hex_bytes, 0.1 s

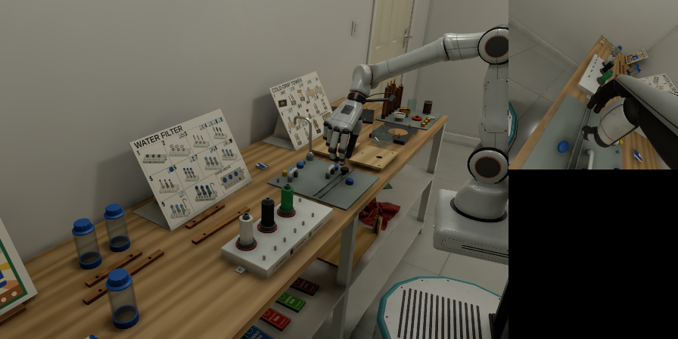R 316 597 1313, -3 100 0, -65 -2 -76, 44, tips 21 33 176, 34 99 178, 9 99 178, -14 57 93, -30 55 84. Base. Camera 1517, 0 44 90, 100 0 0

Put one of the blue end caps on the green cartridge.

80973E8A37F68007CBAD5800800800800800800800800800800800800800800800800800800
